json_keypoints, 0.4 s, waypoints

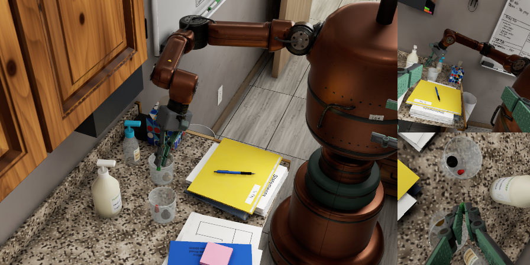R 584 -535 139, 37 -15 -92, 77 -51 39, 8. L 443 63 397, -12 -99 -7, -99 11 8, 138. Camera 1582 31 1192, -71 -31 -63, -41 91 1
{"right": {"points": [540.2, -516.3, 249.4, 573.6, -527.5, 133.9, 594.6, -541.6, 144.6]}, "left": {"points": [456.8, 181.4, 405.6, 364.4, 71.5, 403.7, 520.8, 53.6, 390.7]}}

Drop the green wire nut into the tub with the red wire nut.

{"right": {"points": [579.9, -484.4, 247.2, 618.7, -499.4, 134.2, 632.3, -512.3, 142.4]}, "left": {"points": [456.9, 181.5, 405.6, 364.4, 71.6, 403.7, 520.9, 53.8, 390.8]}}
